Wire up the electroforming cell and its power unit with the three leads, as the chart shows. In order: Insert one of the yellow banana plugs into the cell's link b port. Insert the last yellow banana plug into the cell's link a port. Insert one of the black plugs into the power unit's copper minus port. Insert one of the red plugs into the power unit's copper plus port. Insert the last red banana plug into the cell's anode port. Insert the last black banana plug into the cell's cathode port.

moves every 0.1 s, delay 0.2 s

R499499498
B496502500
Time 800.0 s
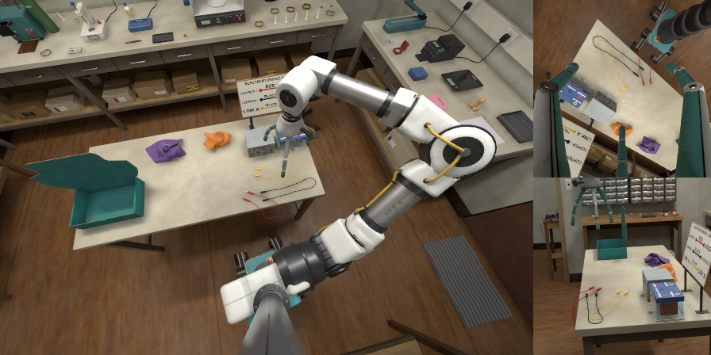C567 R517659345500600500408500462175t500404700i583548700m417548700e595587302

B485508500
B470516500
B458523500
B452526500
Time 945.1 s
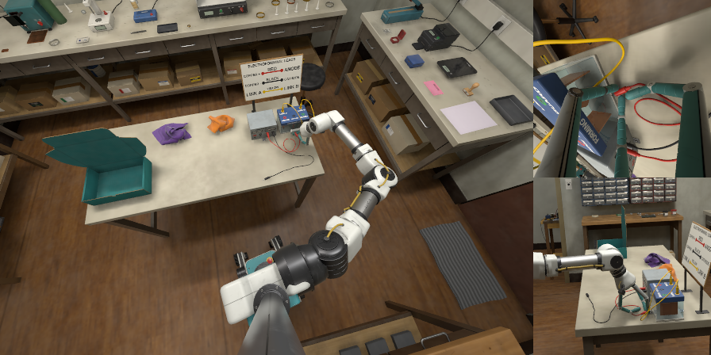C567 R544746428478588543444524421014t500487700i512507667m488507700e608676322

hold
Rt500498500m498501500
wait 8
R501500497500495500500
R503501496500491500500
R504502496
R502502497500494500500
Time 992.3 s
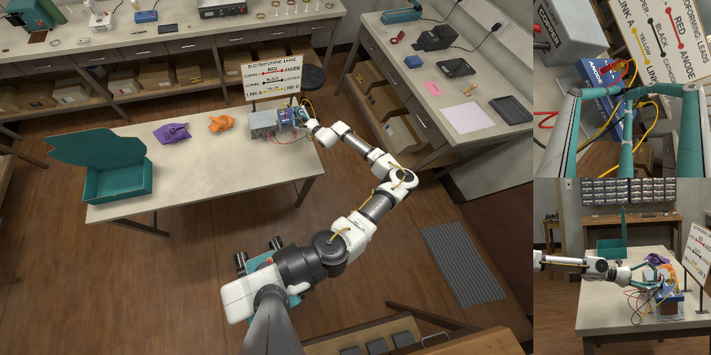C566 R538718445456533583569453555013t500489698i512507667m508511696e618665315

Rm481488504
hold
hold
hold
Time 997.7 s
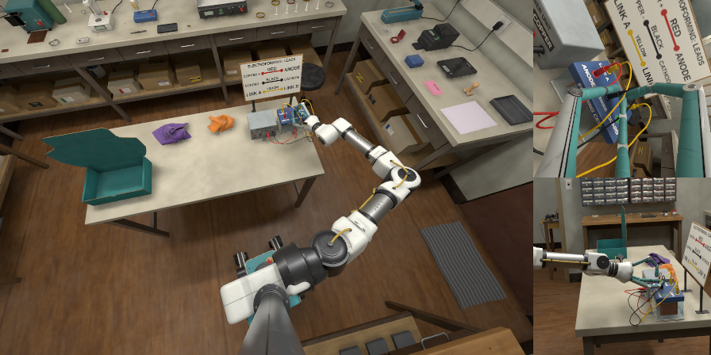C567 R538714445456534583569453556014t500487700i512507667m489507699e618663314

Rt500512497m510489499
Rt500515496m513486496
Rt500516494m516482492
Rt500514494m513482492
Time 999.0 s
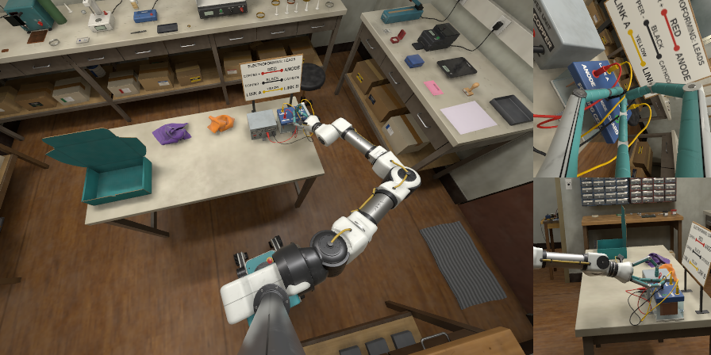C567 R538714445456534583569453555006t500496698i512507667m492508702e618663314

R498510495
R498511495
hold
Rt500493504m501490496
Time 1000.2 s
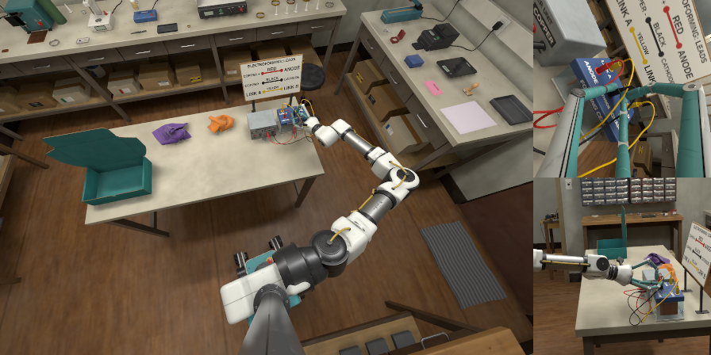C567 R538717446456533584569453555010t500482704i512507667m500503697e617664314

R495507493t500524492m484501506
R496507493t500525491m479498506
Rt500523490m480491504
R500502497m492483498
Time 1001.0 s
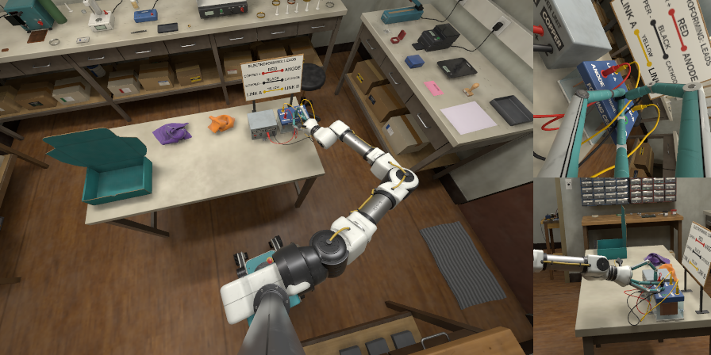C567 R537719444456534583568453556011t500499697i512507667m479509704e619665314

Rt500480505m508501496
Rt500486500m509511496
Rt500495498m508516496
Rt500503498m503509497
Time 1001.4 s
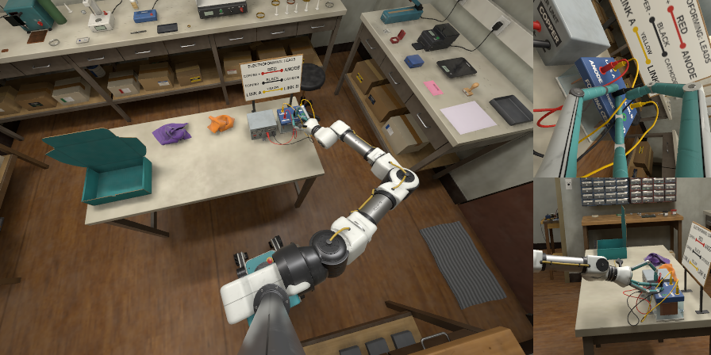C567 R538719444456534583568453556020t500479703i512507667m486505700e618665314

Rt500507499m497497501
Rt500506499m495492502
Rm496493502
Rt500502500
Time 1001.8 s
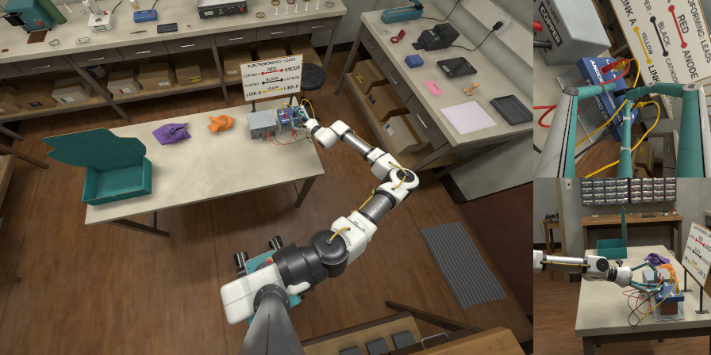C567 R538719444456534583569453556019t500482700i512507667m490513698e618665314

Rt500501500
hold
Rm499499501
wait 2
R497497499m499499500
R497495501
R497495501
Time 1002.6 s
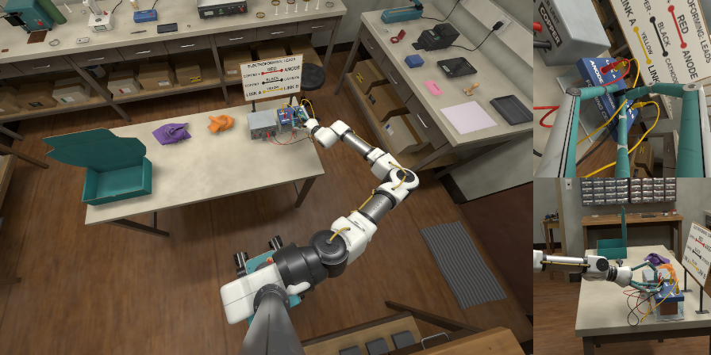C567 R538719444456534583569453556016t500484700i512507667m488508700e618665314

hold
hold
hold
hold
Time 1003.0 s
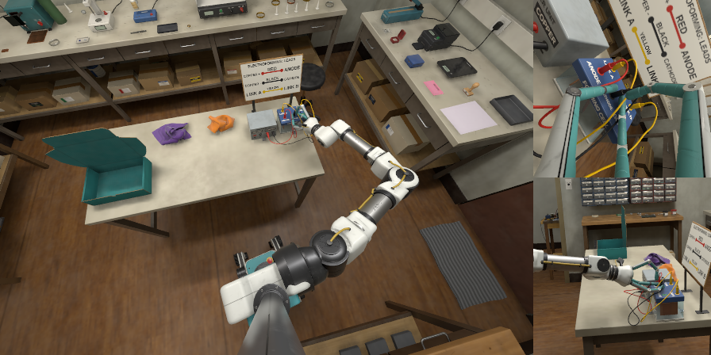C567 R538718445456534583569453556016t500484700i512507667m487508700e618664315

Rt500502500m501499500
hold
Rt500502500m501499500
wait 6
R497495498496500497500t500501500e498488505
R497491499491501495500t500502499e496484507
R497487500486501493500
R496486500484500492500
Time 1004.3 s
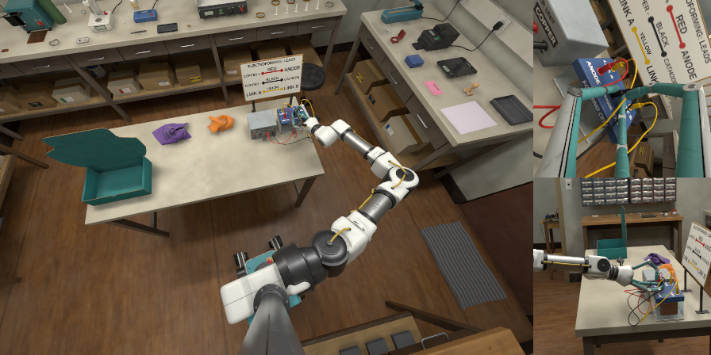C567 R538718445457536582568453556014t500487700i512507667m488507700e617662315

R496488498487499494500
R496491498492499496500t500502500
R497495497
Rt500501501m502499499
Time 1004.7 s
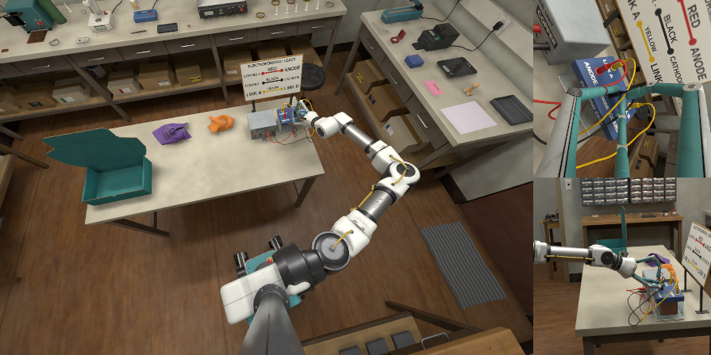C567 R538715446460551576565457563014t500487699i512507667m488507700e615658318

Rt500500501m503499499
Rt500499501m504499499
Rt500498500m504498499
Rt500499499
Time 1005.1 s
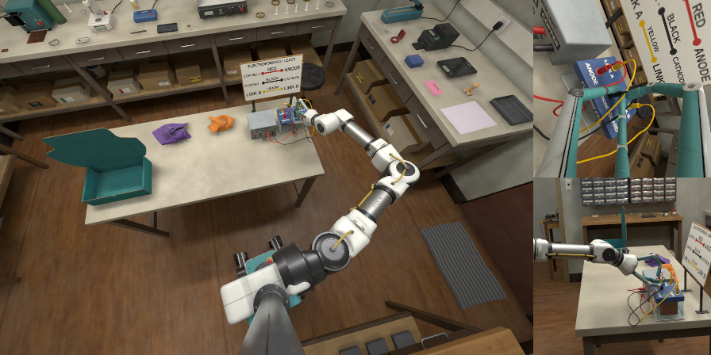C567 R537715445461553575564458564014t500487700i512507667m488507700e615658318

Rt500500499m501497499
R499498499m499497499
Rm497498500
Rm496499501
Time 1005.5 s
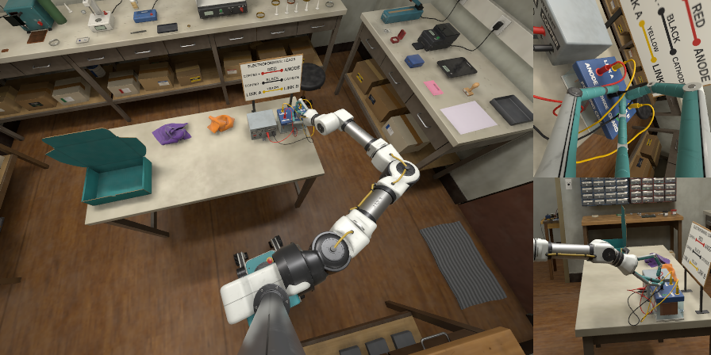C567 R538715446461553575564458564013t500486700i512507667m490506699e615658318

Rt500501500m495500501
Rt500502500m495501502
Rm499502501
Rt500502499m502501500
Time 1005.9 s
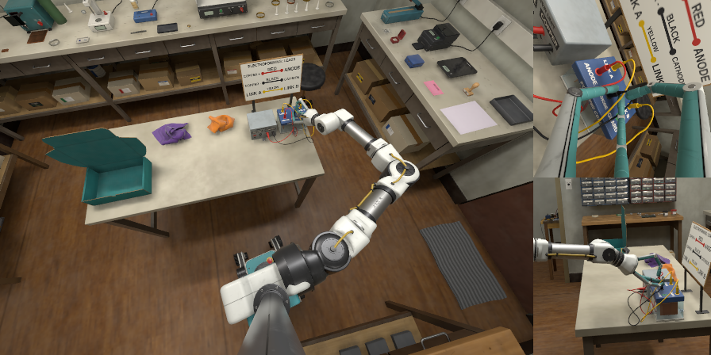C567 R538715446461553575564458564016t500487700i512507667m485506700e615658318

Rm504500499
Rt500501499
Rt500507500m508496499
Rt500511500
Rt500510501m509495499
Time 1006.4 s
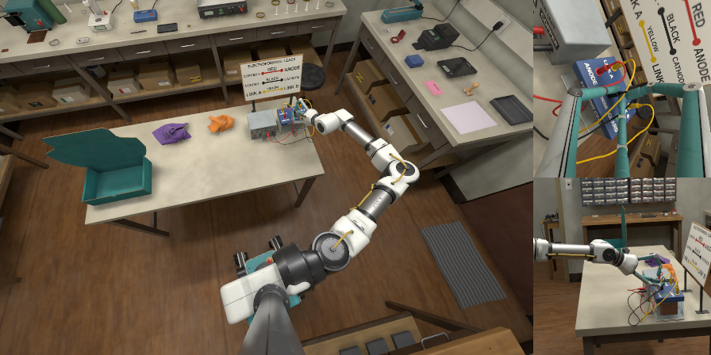C567 R538715446461553575564458564012t500489699i512507667m489506700e615658318

Rt500512500m511492498
Rt500512498m513489496
Rt500511495m515486494
Rt500505495m516483491
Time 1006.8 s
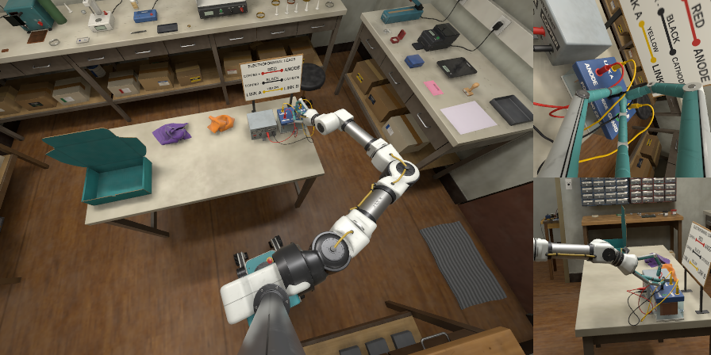C567 R538715446460553575564458564007t500494703i512507667m493507702e615658318

Rt500500496m514482491
hold
hold
hold
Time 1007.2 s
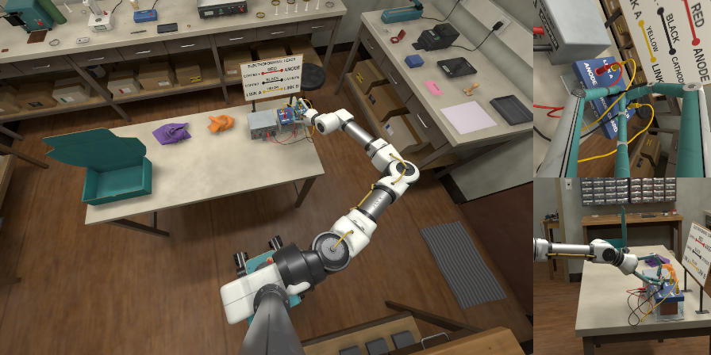C567 R538715446461553575565458564008t500489700i512507667m494502700e615658318

R498502497
R498504497
R499506497
R499507497
R499509497
R499509497
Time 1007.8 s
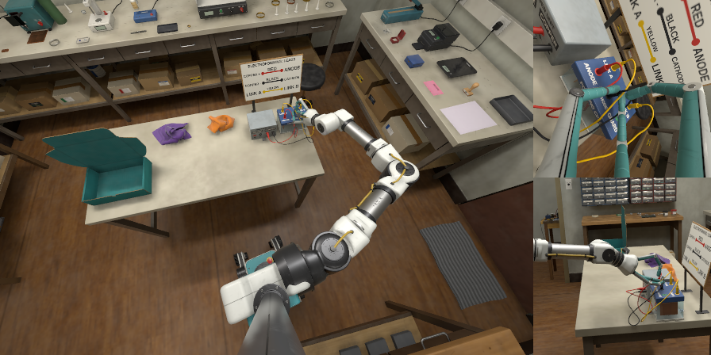C567 R538715446460552575565458563007t500489700i512507667m495503700e615659319

R500509497t500505500m499500500
Rt500508500m498499499
Rt500510501m497497499
Rm499491498
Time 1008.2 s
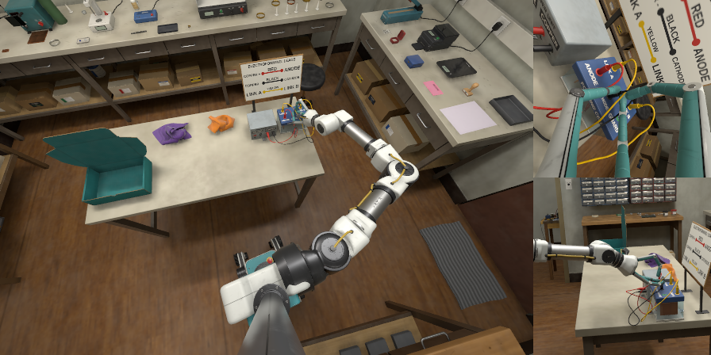C566 R538716446460552575565458563007t500493699i512507667m494507700e615659319

Rm500486498
Rt500503498m502480497
hold
Rt500487500m492505500
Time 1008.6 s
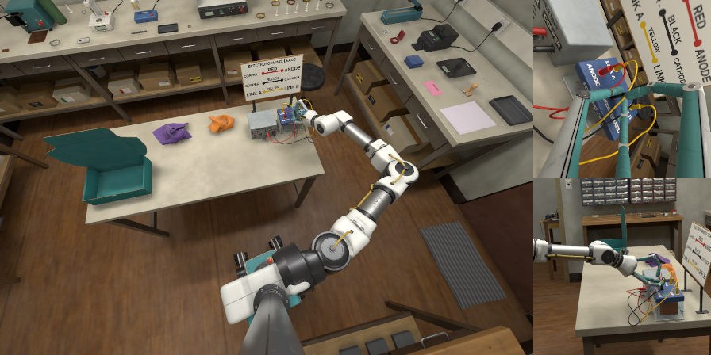C566 R538716446460552575565458564006t500496701i512507667m493508700e616659319

Rt500487500m490508499
Rt500486501m492509498
Rt500490500m493505499
Rt500499500m498498501
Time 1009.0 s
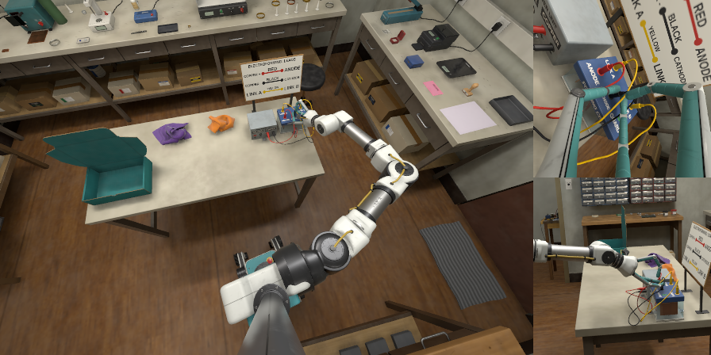C567 R538718446461553575564458564020t500483701i512507667m486512699e615659319

Rt500503499m500495501
Rt500505499
Rm501497500
hold
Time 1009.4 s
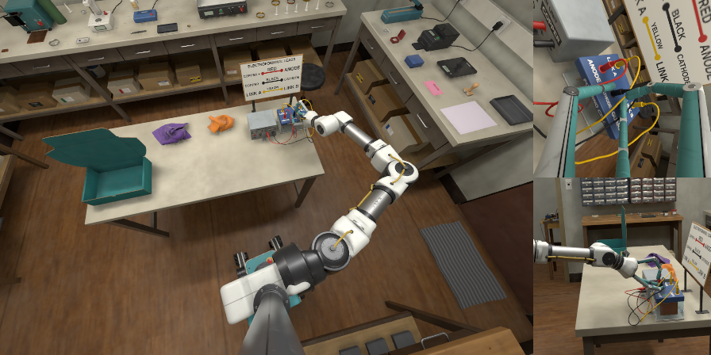C567 R538718446461553575564458564022t500481700i512507667m485511699e615659318

hold
R500498494
R503498490
R507497483
R511496478
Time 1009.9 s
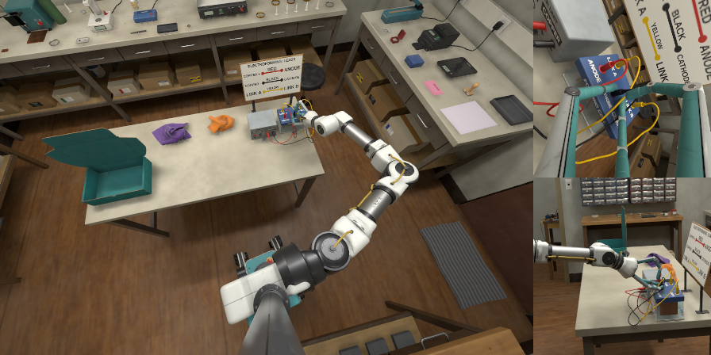C567 R538718445461553575564458564020t500482700i512507667m485509699e616659317

R516495473
R521494471
R524493469
R525493469
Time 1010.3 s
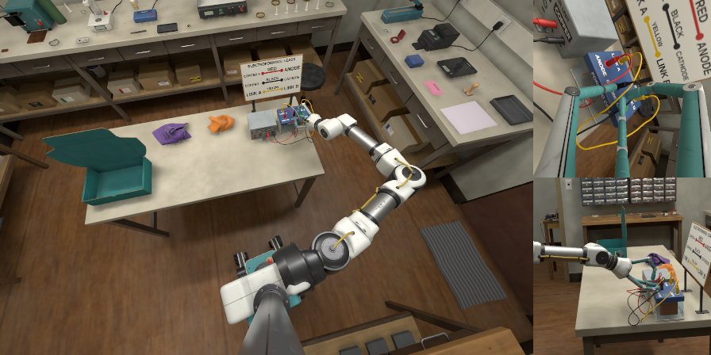C567 R543717438461553575564458564020t500482700i512507667m485509699e621658311

R525493470
R523494473
R516495480
R508496487
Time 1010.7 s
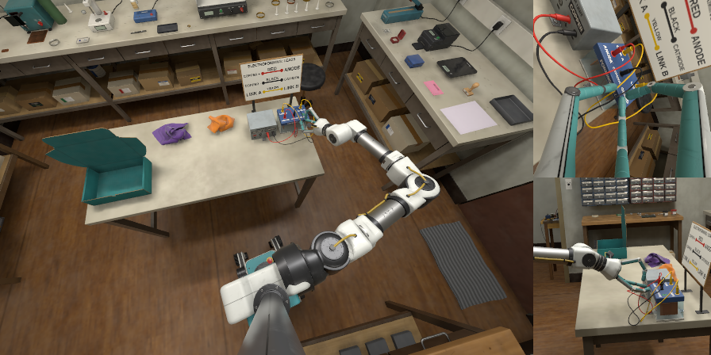C567 R552715430461553575565457563020t500482700i512507667m485509699e627656302

hold
hold
hold
hold
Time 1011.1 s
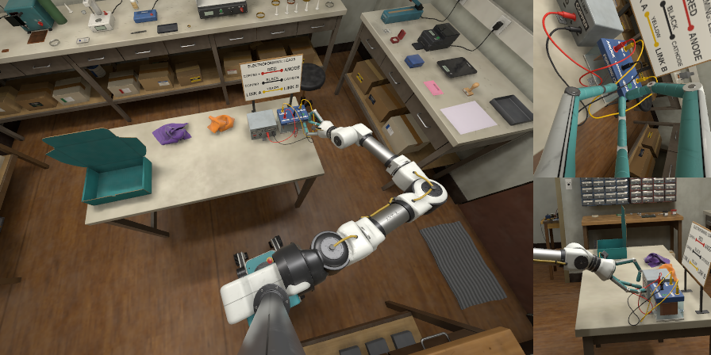C567 R554715427461553575564458564020t500482700i512507667m485509699e629655299

R500497493t500490492i520512516m489506491
R503496488t500481486m483510485
R508491480t500483488i515509511m485508487
R511487473t500492492
R514480467
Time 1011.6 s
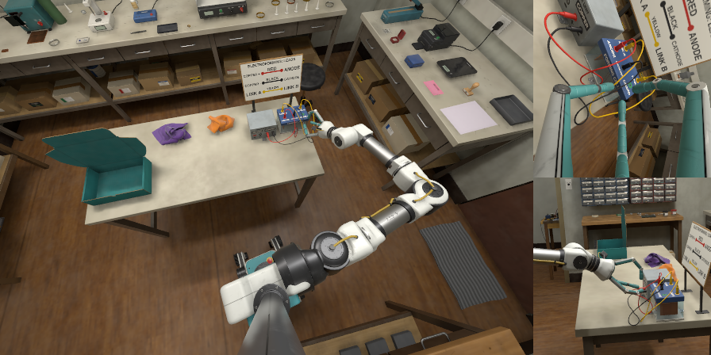C567 R555714426461553575564458564052t500468689i530517683m473515687e630655296

R515474464
R513470466
R511469471e512496466
R508473478
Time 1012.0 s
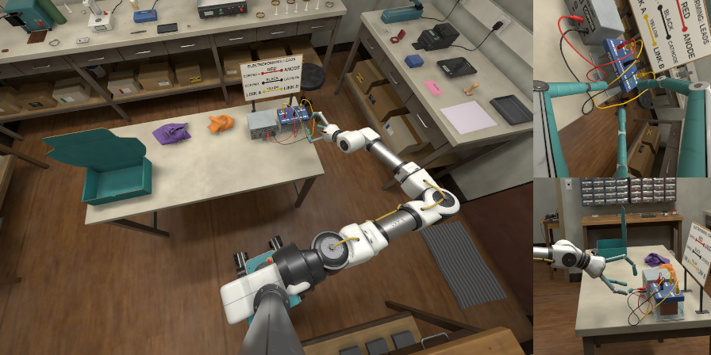C567 R559710418461553575564457564060t500464684i531518684m468518684e633653289

R505477484
R502485489
hold
hold
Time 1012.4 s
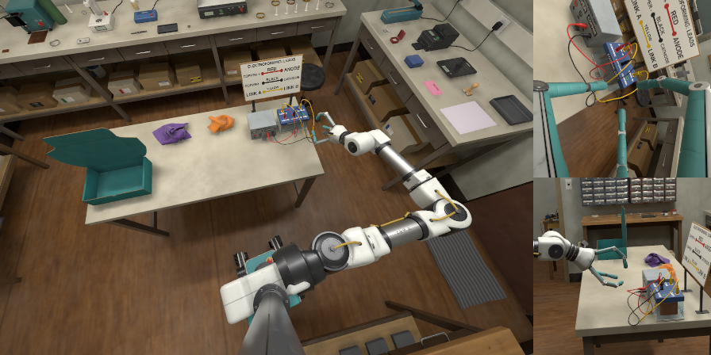C567 R563702411461553575564458564060t500464684i531518684m468518684e636652279

hold
hold
hold
hold
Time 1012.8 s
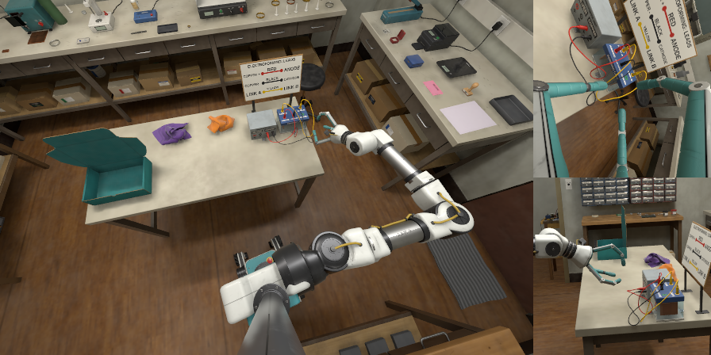C567 R563700410461553575564458564060t500464684i531518684m468518684e636652279

hold
hold
hold
hold
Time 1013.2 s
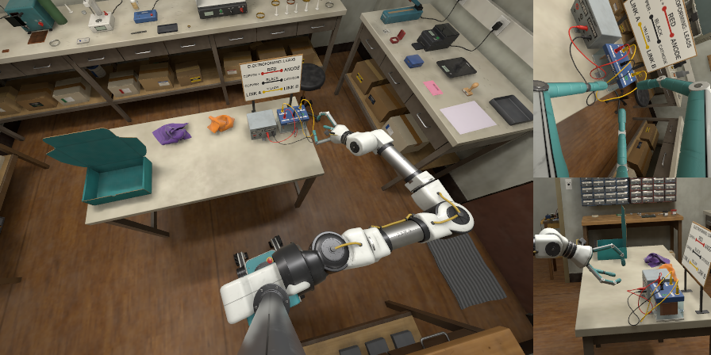C567 R563700410461553575564458564060t500464684i531518684m468518684e636652279

hold
hold
hold
hold
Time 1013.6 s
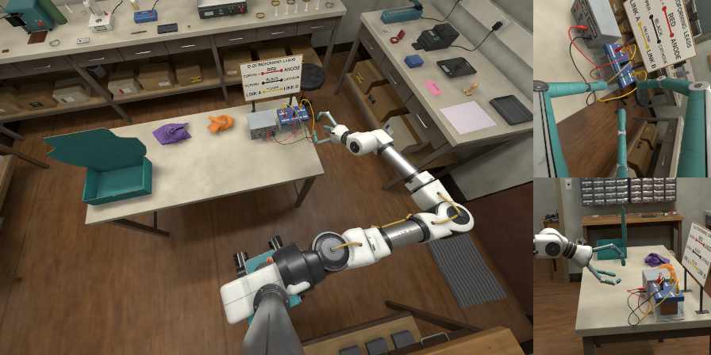C567 R563700410461553575564458564060t500464684i531518684m468518684e636652279

done
